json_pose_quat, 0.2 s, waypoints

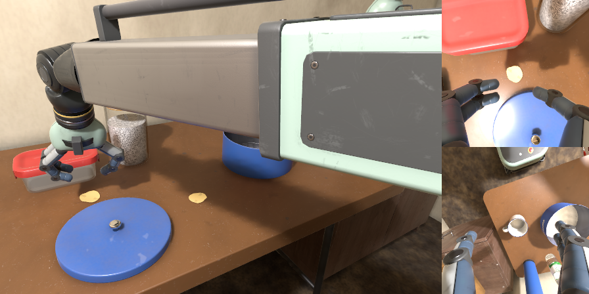R 597 -223 265, 0 0 -100, 26 97 0, 126, tips 0 -75 146, 12 74 147, -12 74 147. L 735 404 74, 32 -1 -95, -20 -98 -6, 50, tips 0 35 133, 12 -31 131, -12 -31 131. Camera 163 433 412, 76 -46 -46, -50 -87 4
{"right": {"position": [0.597, -0.223, 0.265], "rotation": [0.002, -0.129, -0.992, 0.000], "gripper": 0.126, "thumb": [0.000, -0.075, 0.146], "index": [0.012, 0.074, 0.147], "middle": [-0.012, 0.074, 0.147]}, "left": {"position": [0.735, 0.404, 0.074], "rotation": [0.011, -0.981, 0.104, -0.164], "gripper": 0.050, "thumb": [0.000, 0.035, 0.133], "index": [0.012, -0.031, 0.131], "middle": [-0.012, -0.031, 0.131]}}

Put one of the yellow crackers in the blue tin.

{"right": {"rotation": [0.002, -0.128, -0.992, 0.000]}, "left": {"position": [0.760, 0.403, 0.030], "rotation": [0.017, -0.976, 0.115, -0.187], "gripper": 0.047, "thumb": [0.000, 0.033, 0.131], "index": [0.012, -0.031, 0.130], "middle": [-0.012, -0.031, 0.130]}}
